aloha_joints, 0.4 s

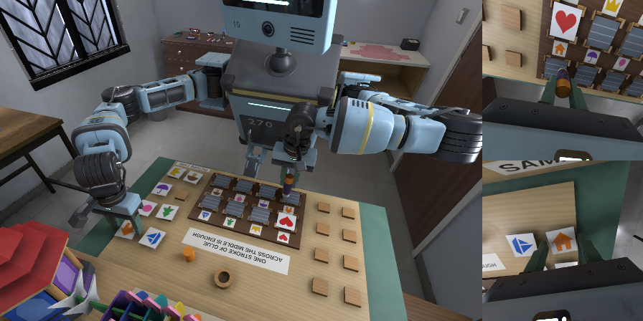R joints 122 40 -90 76 -89 90 -150, 615 -290 887, 0 0 -100, 9 -100 0, 58. L joints 137 33 -94 128 103 -85 94, 366 97 941, 1 0 -100, 0 -100 0, 24. Torso joints 355. Base. Camera 880 101 1434, -74 -22 -64, -30 95 2
[2.390, 0.569, -1.642, 2.233, 1.802, -1.488, 1.647, 0.22, 2.125, 0.701, -1.574, 1.318, -1.560, 1.578, -2.615, 0.53, 0.355, 0.000, 0.000, 0.000]

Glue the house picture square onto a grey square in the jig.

[2.387, 0.570, -1.645, 2.233, 1.798, -1.485, 1.646, 0.14, 2.125, 0.699, -1.574, 1.314, -1.560, 1.578, -2.617, 0.41, 0.355, 0.000, 0.000, 0.000]
